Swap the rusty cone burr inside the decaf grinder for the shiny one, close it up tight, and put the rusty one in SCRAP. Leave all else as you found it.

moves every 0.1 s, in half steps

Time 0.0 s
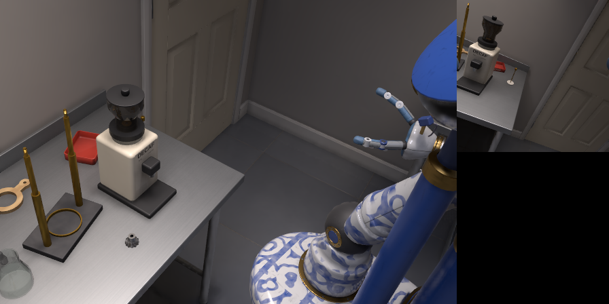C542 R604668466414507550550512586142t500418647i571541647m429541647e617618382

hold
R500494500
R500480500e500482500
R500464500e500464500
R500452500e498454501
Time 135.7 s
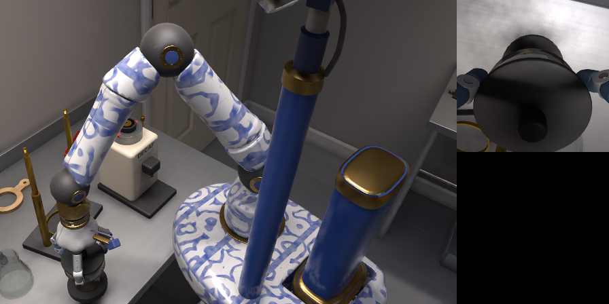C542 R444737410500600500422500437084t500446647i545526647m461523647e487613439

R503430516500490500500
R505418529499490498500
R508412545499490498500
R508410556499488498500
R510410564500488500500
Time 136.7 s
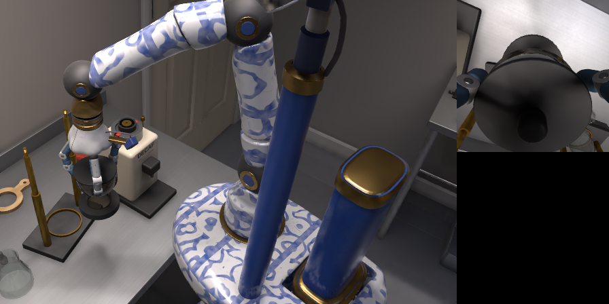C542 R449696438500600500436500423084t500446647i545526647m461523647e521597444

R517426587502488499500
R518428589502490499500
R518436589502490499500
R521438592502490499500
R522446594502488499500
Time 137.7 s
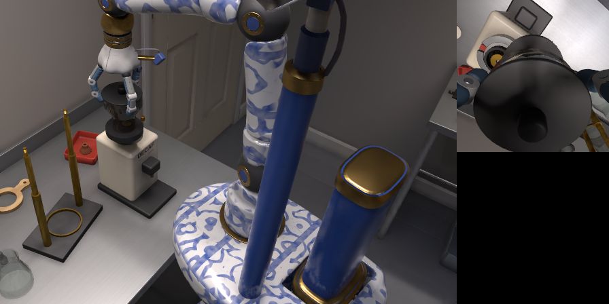C542 R458675482500600499454499411084t500446647i545526647m461523647e529595446

R504522509502494499500
hold
hold
hold
R498500514
R495502531
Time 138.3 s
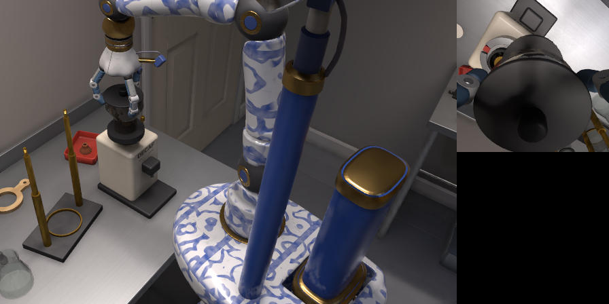C542 R458677485500600500455500411084t500446647i545526647m461523647e528596447

R493504547
R493506552
R496510548503500501500
R496514539
R498520523
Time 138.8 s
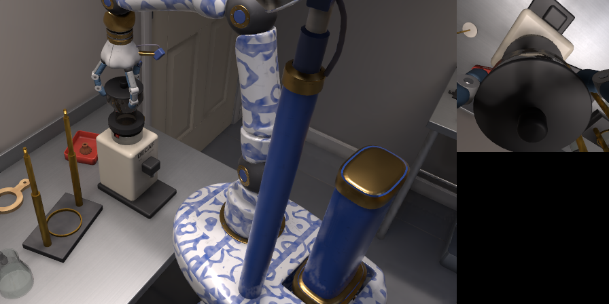C542 R456680496500600500455500411084t500446647i545526647m461523647e524598455

R500522509500498500500
R500516500500486500500i480489497m518490496
R501508497500474500500
R501504497500468500500
R500504500500468500500
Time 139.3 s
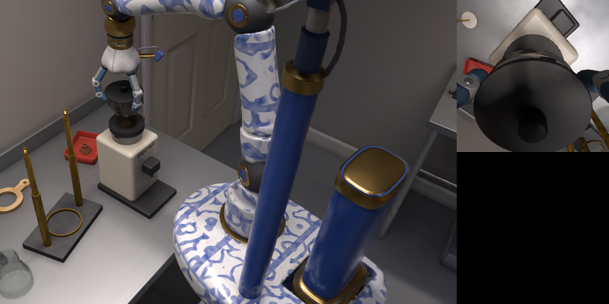C542 R456683497500600500469500405084t500447647i545527647m461523647e524599457

R500504500500468500500
R500504500502468499500
R500506500502466499500
R501506502501468502500
R499510503501480502500
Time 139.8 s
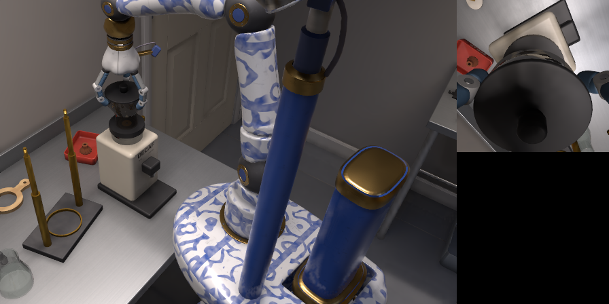C542 R456684496500600500499500400084t500447647i544527646m460523647e524599458

R499512503
hold
hold
hold
R498500501500544500500
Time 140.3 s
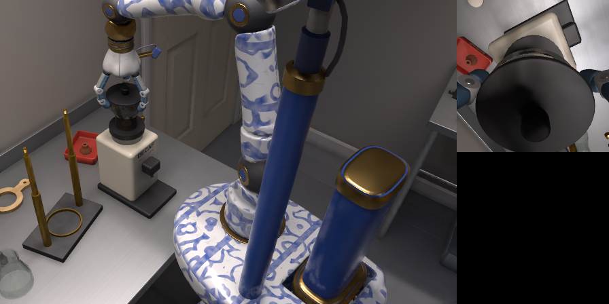C542 R457685496500600500499500400084t500448647i546527647m462524646e524599458

R501500502500588500500
R501502502500610500500
R502502499501612502500
R502500499501612502500
R502500499500610500500
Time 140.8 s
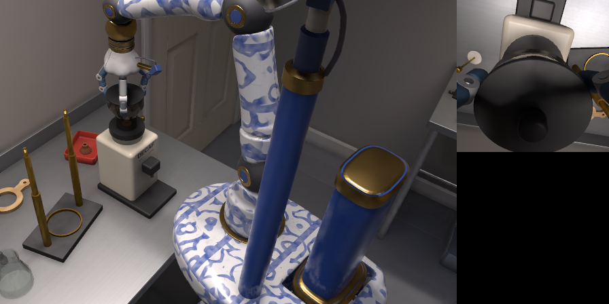C542 R457685497499600501422500437084t500447647i544527647m460523647e523598456

R502500499500610500500
R503500496498610501500
R502500495498610501500
R502500495498608501500i483488497m519491496
R501500493501610502500
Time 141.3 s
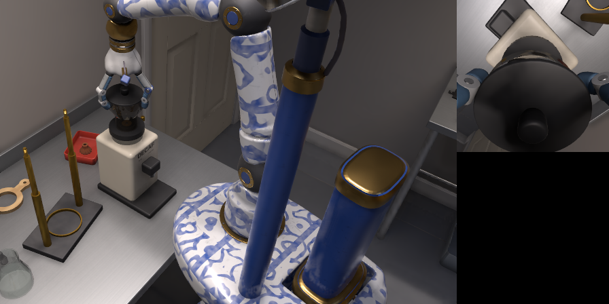C542 R457686498500600500408500540084t500447647i543527647m459522647e522598454

R501500493501610502500
R500500491499610503500
R498500492499610503500i484486497m521491496
R498500490499608503500
R496500491499610503500
